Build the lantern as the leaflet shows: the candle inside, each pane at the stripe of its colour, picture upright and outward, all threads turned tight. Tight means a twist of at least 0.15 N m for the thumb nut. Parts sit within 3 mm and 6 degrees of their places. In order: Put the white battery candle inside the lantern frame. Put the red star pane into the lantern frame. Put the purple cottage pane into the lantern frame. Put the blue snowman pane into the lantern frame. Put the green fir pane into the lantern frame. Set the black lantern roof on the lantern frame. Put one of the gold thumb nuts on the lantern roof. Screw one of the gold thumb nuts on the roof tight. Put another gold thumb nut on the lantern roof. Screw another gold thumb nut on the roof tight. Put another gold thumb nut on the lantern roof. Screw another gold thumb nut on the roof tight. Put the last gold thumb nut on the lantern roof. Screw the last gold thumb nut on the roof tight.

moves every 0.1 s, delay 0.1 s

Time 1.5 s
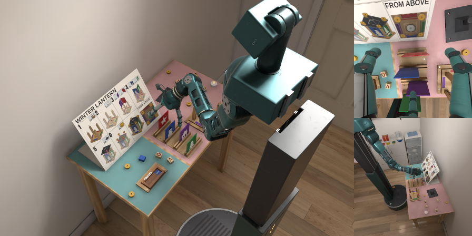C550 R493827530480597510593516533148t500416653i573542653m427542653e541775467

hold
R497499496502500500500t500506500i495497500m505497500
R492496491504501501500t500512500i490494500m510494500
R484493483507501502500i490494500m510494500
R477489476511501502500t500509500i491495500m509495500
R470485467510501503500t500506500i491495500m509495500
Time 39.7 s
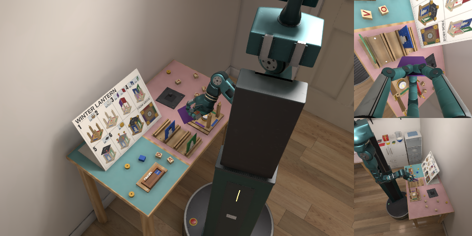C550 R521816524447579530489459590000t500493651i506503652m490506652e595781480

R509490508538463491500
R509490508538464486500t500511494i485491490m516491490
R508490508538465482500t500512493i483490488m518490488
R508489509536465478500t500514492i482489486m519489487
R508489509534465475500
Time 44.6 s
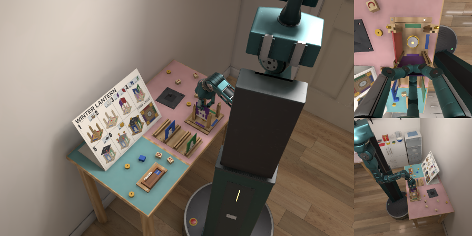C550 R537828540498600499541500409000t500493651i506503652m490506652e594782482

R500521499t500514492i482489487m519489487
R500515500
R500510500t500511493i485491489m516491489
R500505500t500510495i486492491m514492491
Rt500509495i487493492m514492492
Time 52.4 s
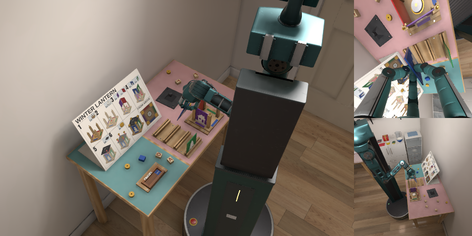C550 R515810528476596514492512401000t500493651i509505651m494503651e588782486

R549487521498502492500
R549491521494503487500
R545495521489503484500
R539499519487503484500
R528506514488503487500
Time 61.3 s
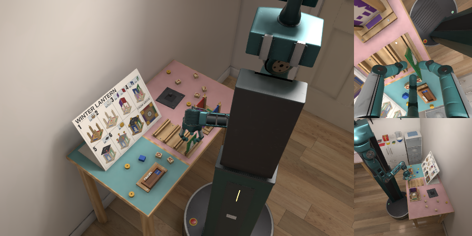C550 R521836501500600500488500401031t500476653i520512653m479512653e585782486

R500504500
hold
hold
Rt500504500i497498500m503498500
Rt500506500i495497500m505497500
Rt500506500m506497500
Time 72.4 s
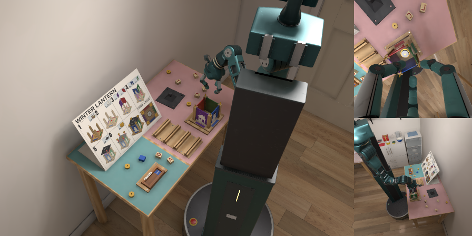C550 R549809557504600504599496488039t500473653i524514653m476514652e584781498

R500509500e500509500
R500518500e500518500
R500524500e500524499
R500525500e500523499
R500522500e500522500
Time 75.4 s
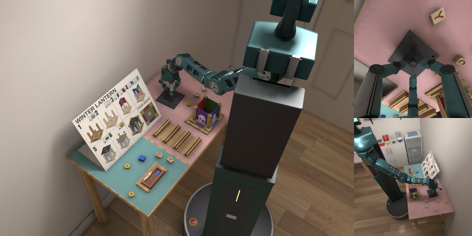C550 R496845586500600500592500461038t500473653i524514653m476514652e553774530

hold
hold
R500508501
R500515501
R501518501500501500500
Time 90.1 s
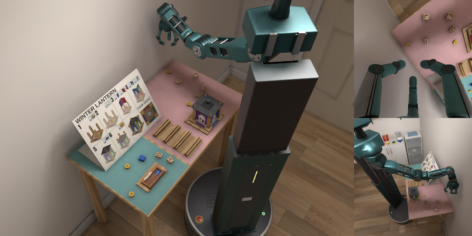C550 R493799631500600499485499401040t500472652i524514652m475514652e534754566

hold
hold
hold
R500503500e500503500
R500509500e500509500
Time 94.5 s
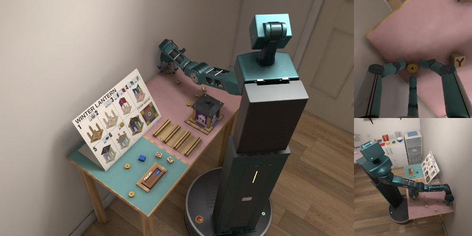C550 R493858637500600500485500401040t500472652i524514652m475514652e534799570

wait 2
R500501500
Rt500502500i498499500m502499500
Rt500505500i496498500m504498500
hold
Rt500504500i496498500m504498500
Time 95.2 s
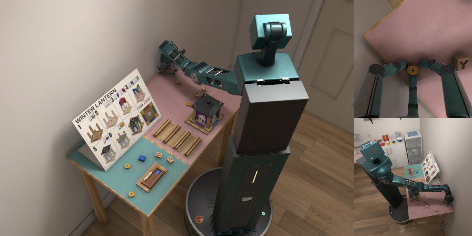C550 R493859637500600500485500401037t500474652i523513652m476514652e534799570

Rt500504500i496498500m504498500
Rt500504500i496498500m504498500
Rt500504500i496498500m504498500
Rt500504500i496498500m504498500
Rt500504500i496498500m504498500
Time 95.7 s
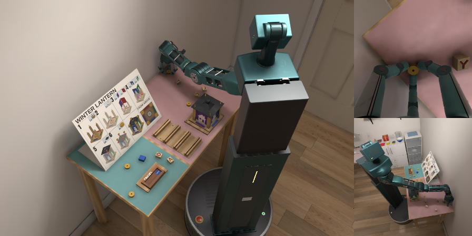C550 R493859637499600500485500401024t500480652i518510652m482511652e534799570

Rt500501499i499499499m501499499
Rt500505497i493496496m507496496
Rt500510495i487492493m513492493
R500500500t500513494i484491491m516491491
R500494500
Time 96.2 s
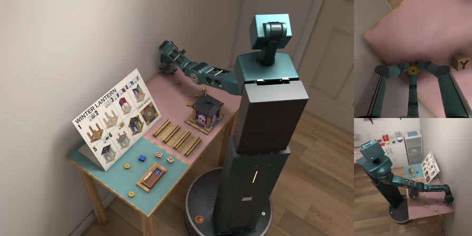C550 R493859637500600500485500401020t500482652i516509652m484509652e534799570

R500486498
R500480492
R500479485
R499483484
R499487488
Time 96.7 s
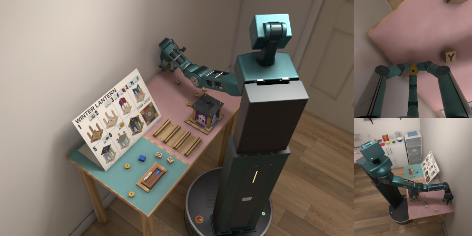C550 R493852634499600500485500401019t500483652i516509651m484509652e534803567

R500494494
R501498498
hold
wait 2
R500498500
R500494500e499492501
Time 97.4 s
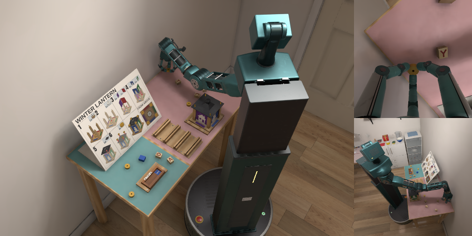C550 R493849631500600500485500401019t500483652i516509651m484509651e534805566

R500489500e499487500
R500484500e499482500
R500481500e500481500
R500476500e499478501
R500473500e499476501
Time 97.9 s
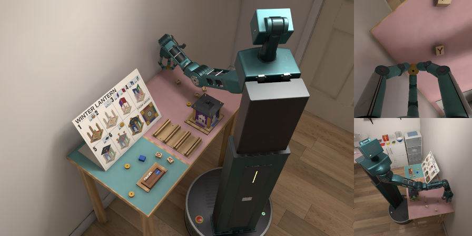C550 R493842631500600500485500401019t500483652i516509651m484509651e534798566

R500472500e499475501
R500474500e499475501
R500475500e500476500
R500476500e500476500
R500477500e500476500
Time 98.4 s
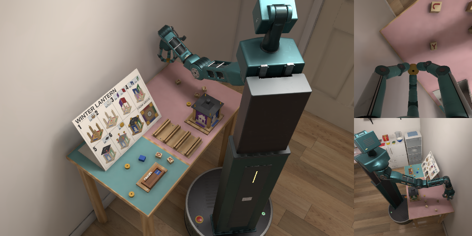C550 R493829631500600500485500401019t500483652i516509651m484509651e534786566

R500477500e500476500
R501477500e500476500
R501476500e500476500
R500476500e500476500
R500476500e499476500
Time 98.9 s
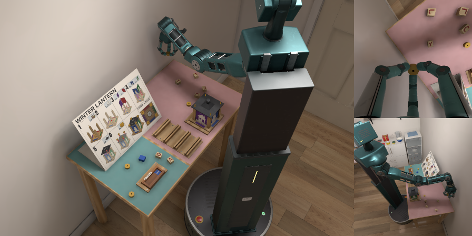C550 R493817631500600500485500401019t500483652i516509651m484509651e534773566

R500476500e499476500
R500476500e500476500
R500476500e500476500
R500476500e500476500
R500476500e500476500
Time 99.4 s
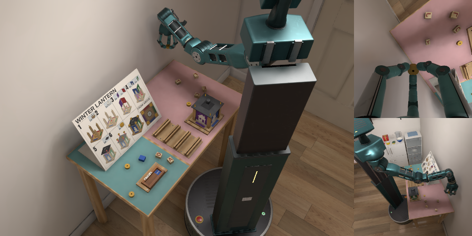C550 R493804631500600500485500401019t500483652i516509651m484509651e534761566

R500476500e500476500
R500477500e500476500
R500476500e500476500
R501476500e500476500
R501475500e500476500
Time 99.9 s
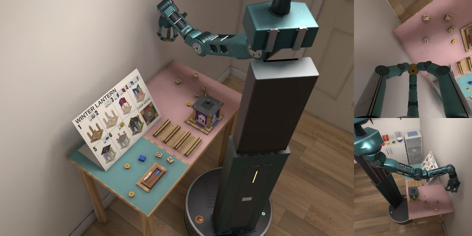C550 R493792631500600500485500401019t500483652i516509651m484509651e534749566

R500476500e500476500
R500479500e500477500
R500483500e500478500
R500487500e500483500
R500492500e500490500
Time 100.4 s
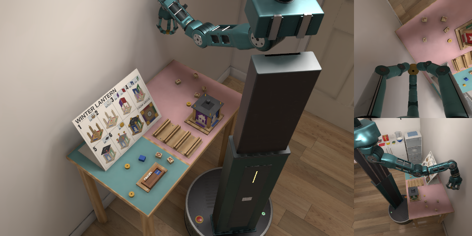C550 R493781631500600500485500401019t500483652i516509651m484509651e534737566

hold
hold
R500499500
hold
hold
B499500500
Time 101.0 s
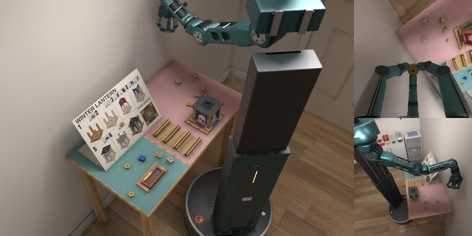C550 R493779631500600500485500401019t500483652i516509651m484509651e534735566

B492500500
B480500500
B465500505
B452499513
B442498514
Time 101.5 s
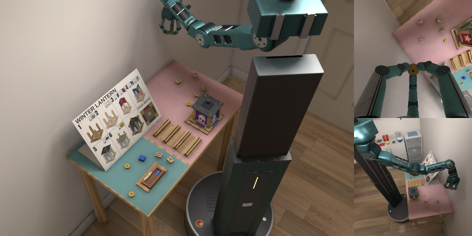C550 R497780628500600499483499402019t500483652i516509651m484509651e536734560

B437498512
B437497510
B441497508
B449497506
B461497502
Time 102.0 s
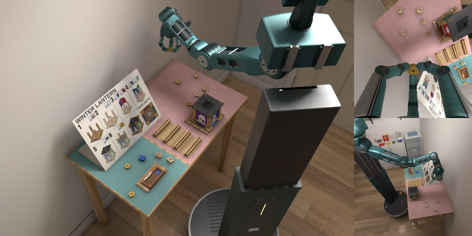C550 R496779590500600501485500401019t500483652i516509651m484509651e537735528

B476497501
hold
hold
hold
hold
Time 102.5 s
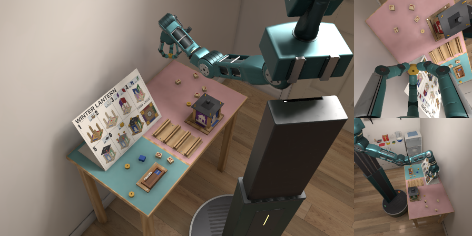C550 R496779582500600500485500401019t500483652i516509651m484509651e538735516

hold
hold
hold
hold
hold
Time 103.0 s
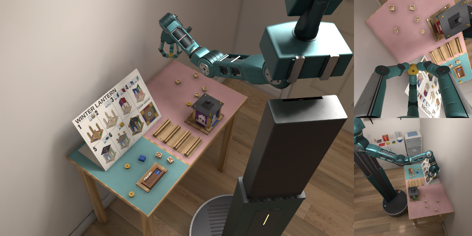C550 R497779582499600500485500401019t500483652i516509651m484509651e538734517

hold
R504503499503499502500 B500500500
R509506495506498504500
R517512491511496507500
R523517489514494509500
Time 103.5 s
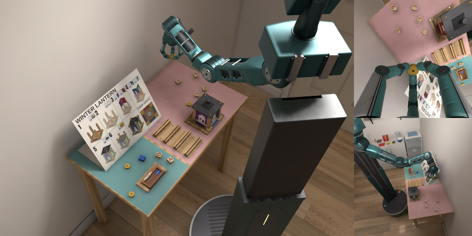C550 R499781581496600506487505401019t500483652i516509651m484509651e541740514

R531524486517492510500
R537528484517491508500
R541531481514491504500
R543532481509491500500t500512494i486491492m514491493
R543532482501490495500
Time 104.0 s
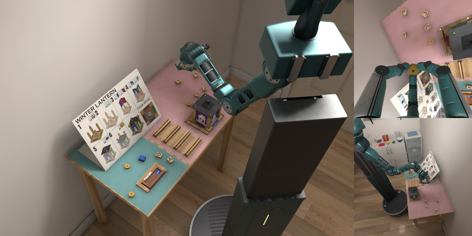C550 R516794574481594530499530405019t500483652i516509651m484509651e563766494

R542532483494491492500
R539530486487491489500
R536529487483492487500
R529526490482494488500
R521524492485496491500
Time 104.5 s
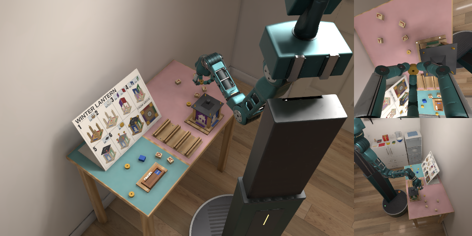C550 R536809566494599511518512402019t500483651i516509651m484509652e574771486

R511520495491497495500
R504516498
R501509500
R500503500
hold
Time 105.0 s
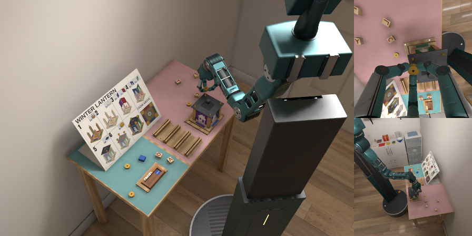C550 R541817564500600500522500402019t500483651i516509651m484509652e574770488

hold
R500500500
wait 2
R501507501
R502513503500500501500
R502517503
R501516503
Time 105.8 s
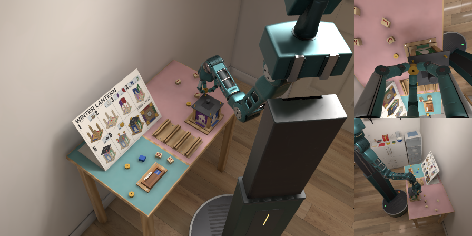C550 R541821564499600500522500402019t500483651i516509651m484509652e575770488

R501513501
R500509501
R500507500
R500506500
hold
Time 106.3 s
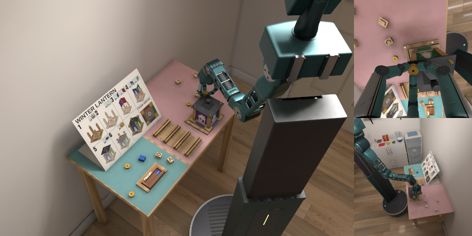C550 R541826565499600500522500402019t500483651i516509651m484509652e575770489

hold
hold
R500502500500501500500
R500503500500503499500
R500503500500510499500
R500502500500520500500
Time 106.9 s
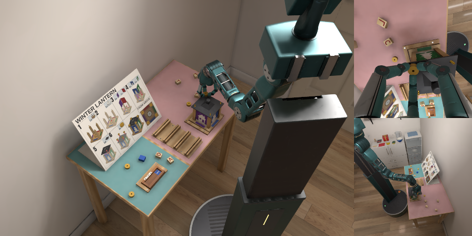C550 R541828565499600500520500402019t500483651i516509651m484509652e575770488

R500501500500535500500
R500501499500549500500
R500501499500556500500
R500501499500557500500
R500501499500558500500
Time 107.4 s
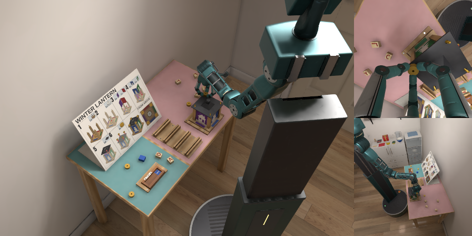C550 R541828565499600500456500410019t500483651i516509651m484509652e569768493

R500501499500558501500
R500501499500557501500
R500500499500557501500
R500500499499557501500
R500501499499557501500
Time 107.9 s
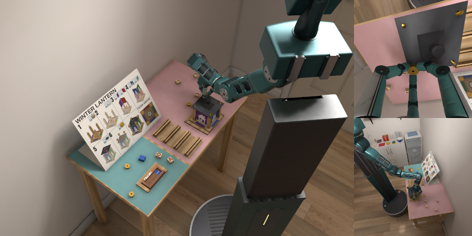C550 R542828564498600503400499490019t500483651i516509651m484509652e560758506

R500500500499557501500
R500500500499557502500
R500500500499558502500i486491493m515491492
R499500500499558502500
R499500500499557502500
